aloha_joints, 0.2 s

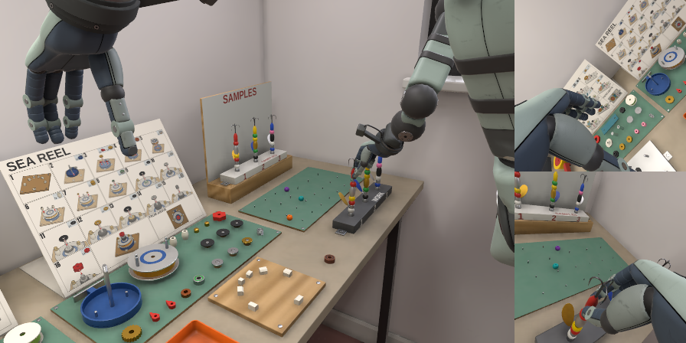R joints 138 14 42 137 70 18 88, 459 -193 924, 39 21 -90, 51 -86 2, 2, tips 13 29 104, 13 50 105, 6 37 54, -8 35 49. L joints 162 16 -65 68 -70 -44 6, 435 505 1197, -1 0 -100, -100 0 1, 81, tips 13 10 103, 18 -89 104, 3 -89 105, -11 -90 102. Torso joints 668. Base. Camera 107 697 1294, 56 -75 -36, -81 -59 -3
[2.821, 0.284, -1.132, 1.179, -1.219, -0.770, 0.099, 1.00, 0.013, 0.010, 0.103, 0.018, -0.089, 0.104, 0.003, -0.089, 0.105, -0.011, -0.090, 0.102, 2.408, 0.242, 0.727, 2.386, 1.221, 0.321, 1.538, 0.02, 0.013, 0.029, 0.104, 0.013, 0.050, 0.105, 0.006, 0.037, 0.054, -0.008, 0.035, 0.049, 0.668, 0.000, 0.000, 0.000]

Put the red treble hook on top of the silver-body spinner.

[2.821, 0.283, -1.133, 1.180, -1.219, -0.770, 0.099, 1.00, 0.013, 0.010, 0.103, 0.018, -0.089, 0.104, 0.003, -0.089, 0.105, -0.011, -0.090, 0.102, 2.395, 0.235, 0.721, 2.386, 1.221, 0.333, 1.548, 0.00, 0.013, 0.035, 0.102, 0.014, 0.044, 0.103, 0.006, 0.037, 0.054, -0.008, 0.035, 0.049, 0.668, 0.000, 0.000, 0.000]
